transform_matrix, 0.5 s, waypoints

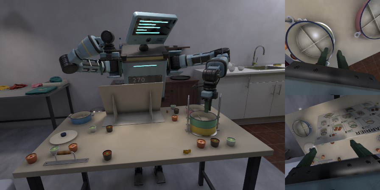R 319 -223 1164, 0 -1 -100, 0 100 -1, 110. L 456 344 928, 1 0 -100, -68 73 -1, 30. Base. Camera 1265 -74 1287, -96 4 -29, 5 100 -5
right matrix: -1.000 -0.001 0.003 0.319 -0.001 1.000 -0.008 -0.223 -0.003 -0.008 -1.000 1.164; gripper: 0.110
left matrix: -0.730 -0.683 0.005 0.456 -0.683 0.730 -0.004 0.344 -0.001 -0.007 -1.000 0.928; gripper: 0.030
base: 0.000 0.000 0.000

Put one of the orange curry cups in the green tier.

right matrix: -1.000 -0.001 0.003 0.319 -0.001 1.000 -0.008 -0.223 -0.003 -0.008 -1.000 1.165
left matrix: -0.748 -0.663 -0.011 0.442 -0.663 0.748 -0.012 0.321 0.016 -0.002 -1.000 0.980
